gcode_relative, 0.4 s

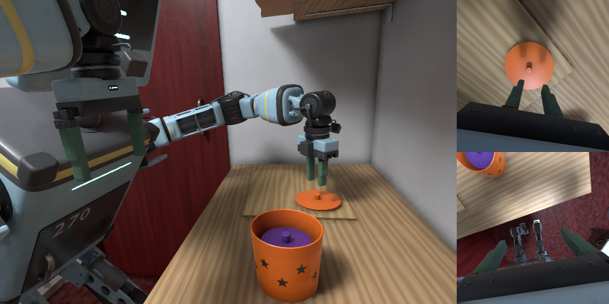R 345 -119 271, 0 0 -100, 0 -100 0, 110. L 640 297 90, 0 0 -100, 65 -76 0, 36. Base. Camera 646 -417 372, -34 90 -26, 94 33 -8

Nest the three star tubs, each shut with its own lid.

T2 G91 G1 X3.4 Y19.6 Z-12.2 A-0.1 B0.1 C0.0 S35.9
